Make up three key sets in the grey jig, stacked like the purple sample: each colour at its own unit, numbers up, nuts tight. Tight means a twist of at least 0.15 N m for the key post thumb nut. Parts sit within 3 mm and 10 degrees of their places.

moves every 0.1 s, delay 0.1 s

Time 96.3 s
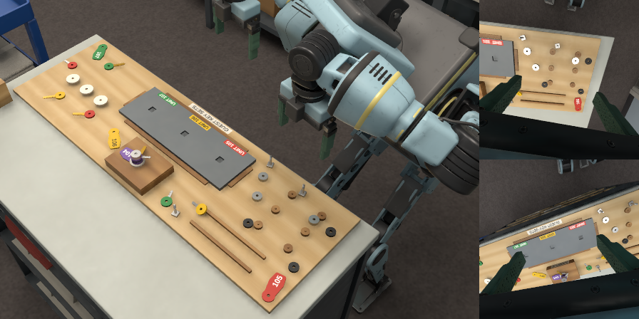C550 R498704509500600500563500422110e496669584 L532714445499600501563501422110e594682404

hold
B500499500
B501496501
B502492502
B503488502
B503485503
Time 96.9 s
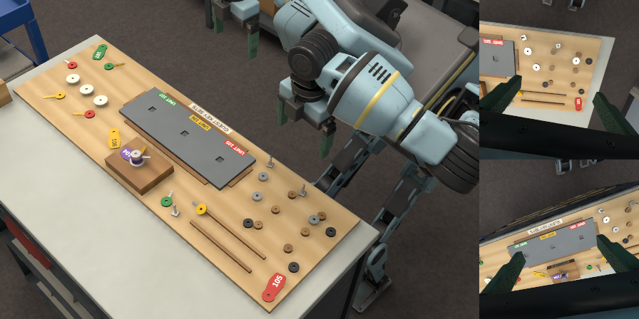C550 R497704510500600500563500422110e495669584 L531714446499600501563501423110e593682405

B504482504
B505478504
B506475504
B506472505
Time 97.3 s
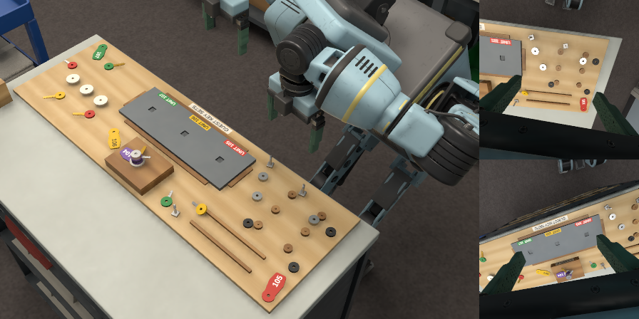C550 R490704513500600500564500423110e488669588 L526714450499600501564501423110e588682410

B506469506
B507467507
B508466507
B508464507
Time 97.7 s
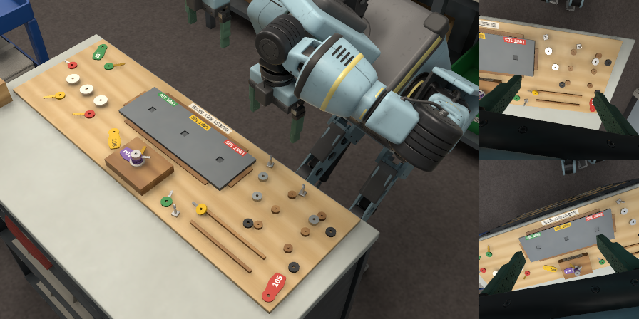C550 R480704520500600500565500424110e476669595 L516714457499600501565501424110e580682418

B508463507
B509462508
B509462508
B509462507
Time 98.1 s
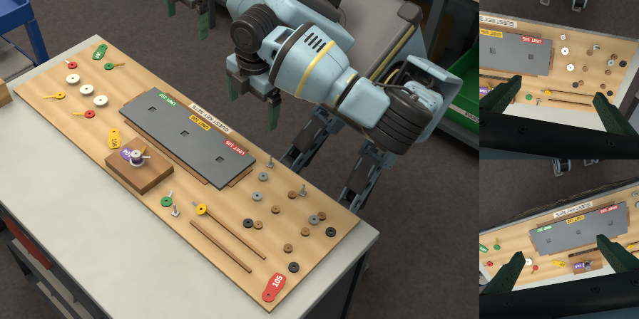C550 R467704527500600500567500426110e462669602 L505714465499600501567501426110e569682428

B508462507
B508463507
B508464507
B508465507
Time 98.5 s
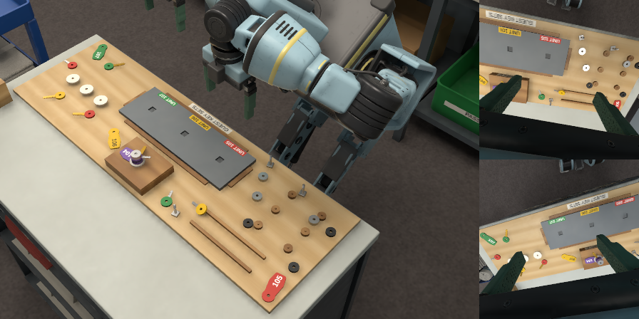C550 R453704535500600500569500427110e447669609 L492714474499600501569501427110e558682438

B507467507
B507470506
B506472505
B506475505
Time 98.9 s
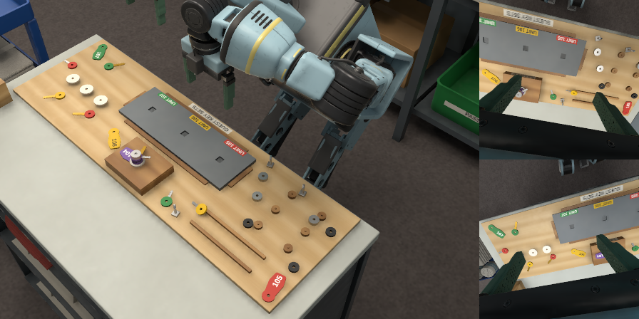C550 R441704541500600500570500429110e433669615 L482714481499600500570501429110e548682446

B505478505
B504481504
B503484503
B503488502
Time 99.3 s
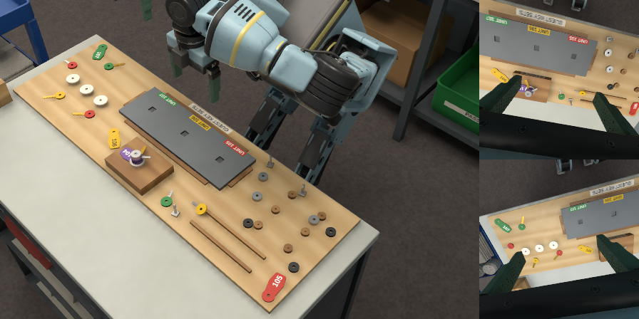C550 R433704545500600500571500430110e424669619 L474714485500600501571501430110e541682451

B502492501
hold
hold
hold
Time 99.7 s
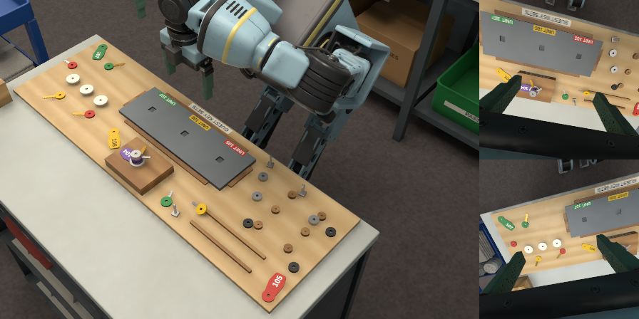C550 R430704547500600500571500430110e420669621 L471714487500600500572501430110e538682453

hold
R498500501500501500500
R496500503500502500500
R495499505500503501500
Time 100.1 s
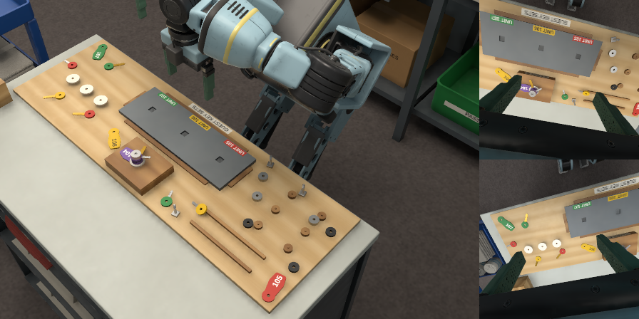C550 R430704546500600500571500429110e421669621 L472714487499600501572501430110e539682453

R493498508499505502500e504499510
R491498510499506502500e505499513
R490498512499507501500e505501514
R488499514499509502500e505502516
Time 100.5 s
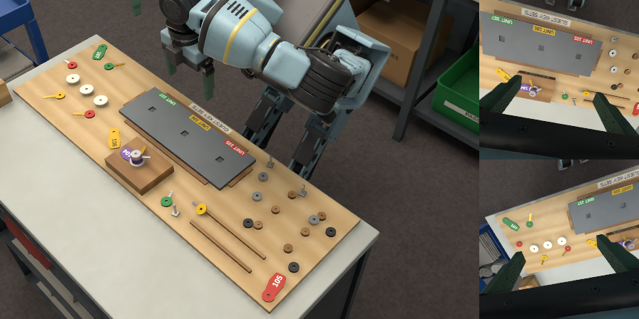C550 R427703550498600499566501425110e422669624 L472714487499600501571501430110e538681453

R486498517499510502500e505502518
R485498519499511502500e506503520
R485499521498512502500e506505522
R484500523498513501500e506506523
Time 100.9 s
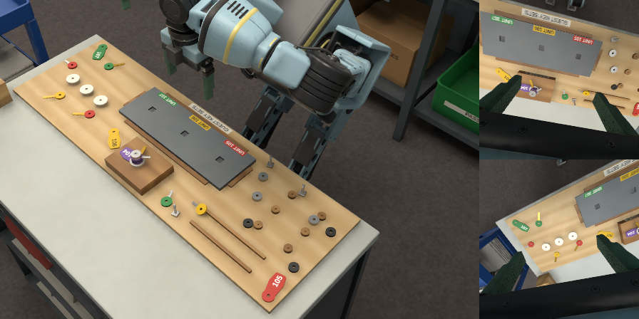C550 R421702557495600497554501416110e424670632 L472714487499600501571501430110e538682453

R483501525498513501500e507507524
R484502526498513501500e507510525
R485503528497514500500e507512526
R485505529497515499500e507514526
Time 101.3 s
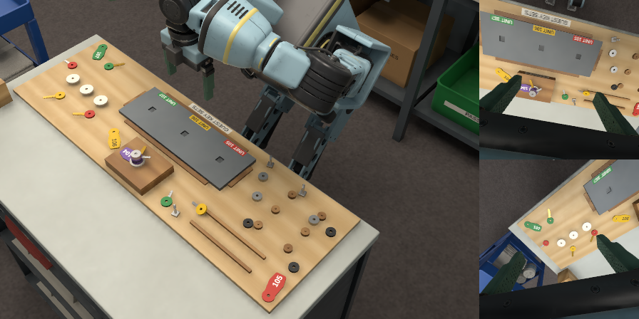C550 R414703568493600495537498407110e427674643 L472714487499600501572501430110e538682453

R485508528496515498500e506517526
R486510527496514498500e505519525
R488512527497513497500e504521523
R489515526497513496500e503523522
